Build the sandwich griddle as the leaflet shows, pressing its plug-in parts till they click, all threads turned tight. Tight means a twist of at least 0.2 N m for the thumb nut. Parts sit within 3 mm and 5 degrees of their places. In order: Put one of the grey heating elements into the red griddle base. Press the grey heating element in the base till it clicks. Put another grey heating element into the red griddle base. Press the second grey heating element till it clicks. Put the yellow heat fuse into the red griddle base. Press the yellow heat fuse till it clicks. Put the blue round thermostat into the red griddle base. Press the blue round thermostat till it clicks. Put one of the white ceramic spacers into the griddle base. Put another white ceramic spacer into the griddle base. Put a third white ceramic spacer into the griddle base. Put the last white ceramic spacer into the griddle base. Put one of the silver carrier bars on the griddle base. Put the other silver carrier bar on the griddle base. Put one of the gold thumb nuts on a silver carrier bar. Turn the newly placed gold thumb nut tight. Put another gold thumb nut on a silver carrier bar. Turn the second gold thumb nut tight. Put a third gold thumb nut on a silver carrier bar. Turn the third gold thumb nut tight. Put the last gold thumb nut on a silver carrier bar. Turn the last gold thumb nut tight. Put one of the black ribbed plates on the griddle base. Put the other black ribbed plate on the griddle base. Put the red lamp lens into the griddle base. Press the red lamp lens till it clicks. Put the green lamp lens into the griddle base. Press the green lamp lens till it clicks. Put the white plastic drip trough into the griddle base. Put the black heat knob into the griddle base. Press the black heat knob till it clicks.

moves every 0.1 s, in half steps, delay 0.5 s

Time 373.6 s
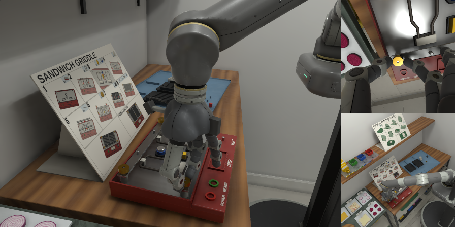C525 R511589365500600499555501583025t500474676i530597676m500523679r470596676e596478395

R499498502499396502500r500505496
R500498500499396502500r500506495
R500500500500396500500
R502498501500396500500r500505495
R502498501499396502500r500503497
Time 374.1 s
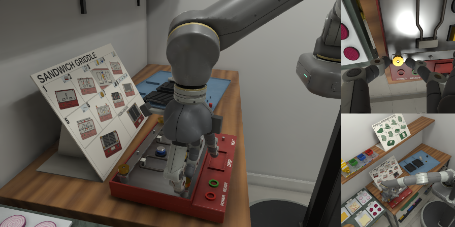C525 R511589364500600499525501597032t500471676i530620661m500526679r470616665e593475399

R500498500499398502500r500503497
R500500500500398500500r500503497
R499500502500396500500r500505496
R499500502499396502500e482494522
R502498501499396502500r500503497
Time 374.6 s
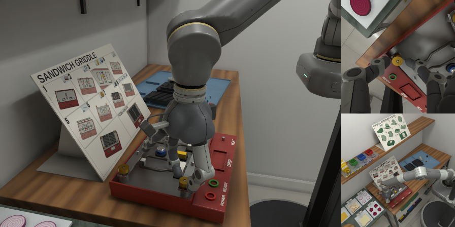C525 R511589364500600499431501573032t500471676i530624657m500526679r470622659e587470407

R502500499500398500500
R499500502502398501500
R499500502500396500500
R500500500499396502500
R500500500499398502500
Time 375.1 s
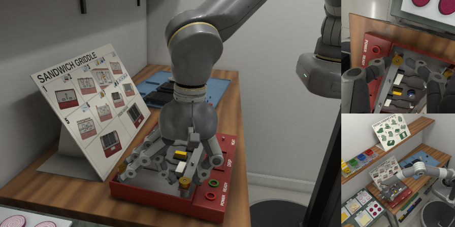C525 R511588364500600499404499472032t500471676i530624657m500526679r470625657e581468414

R500500500500398500500
R500500500500396500500
R499500502499396502500
R501500502499398502500
R500500500502398501500
